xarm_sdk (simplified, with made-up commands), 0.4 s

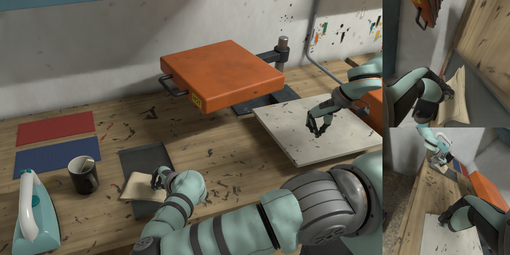R 386 -44 177, -6 -9 -99, 57 82 -11, 0, tips 9 36 104, 18 40 105, 3 43 105. L 480 426 23, 31 41 -86, -94 -2 -35, 0, tips 11 -36 105, 17 -39 104, 4 -40 106. Camera -271 556 832, 75 -24 -61, -32 -95 -1
right.set_servo_cartesian([386.0, -44.2, 177.4, -173.9, -0.3, 145.2])
right.set_gripper_position(0)
right.move_thumb(9.5, 36.2, 103.6)
right.move_index(18.3, 40.5, 105.0)
right.move_middle(2.8, 43.3, 105.2)
left.set_servo_cartesian([480.2, 426.1, 23.4, -157.7, 22.5, -80.2])
left.set_gripper_position(0)
left.move_thumb(10.6, -35.6, 104.5)
left.move_index(17.4, -39.1, 104.5)
left.move_middle(4.2, -40.5, 105.6)

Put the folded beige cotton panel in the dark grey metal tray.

right.set_servo_cartesian([385.8, -44.3, 177.5, -173.9, -0.2, 145.2])
right.move_thumb(9.7, 39.6, 103.0)
right.move_index(17.8, 39.5, 104.1)
right.move_middle(3.2, 41.7, 104.7)
left.set_servo_cartesian([474.1, 427.1, 28.4, -160.1, 22.3, -74.6])
left.move_thumb(12.6, -38.6, 103.5)
left.move_index(17.4, -40.1, 104.5)
left.move_middle(3.2, -40.5, 104.6)
